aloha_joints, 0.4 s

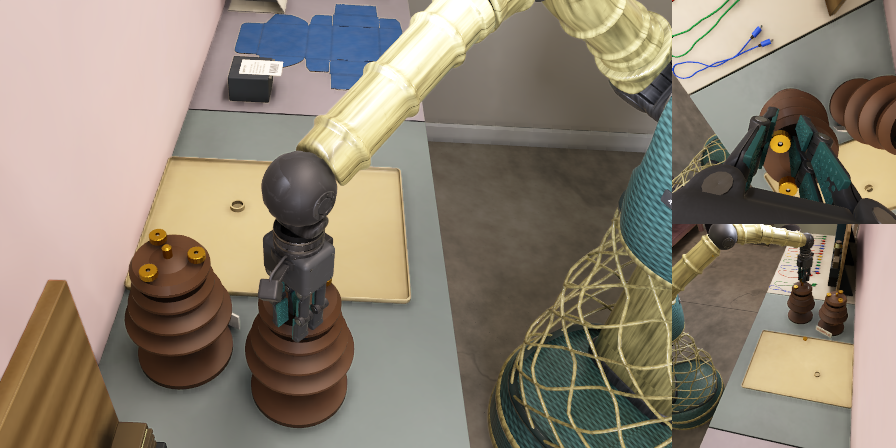R joints 129 -1 17 64 -13 -67 0, 935 -70 1064, 0 0 -100, 30 -95 0, 26. Torso joints 603. Base. Camera 1189 421 1765, -39 -62 -69, -87 49 5
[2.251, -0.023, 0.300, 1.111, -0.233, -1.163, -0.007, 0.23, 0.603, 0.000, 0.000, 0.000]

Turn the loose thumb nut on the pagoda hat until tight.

[2.283, -0.116, 0.116, 1.132, -0.014, -1.136, 0.705, 0.15, 0.602, 0.000, 0.000, 0.000]
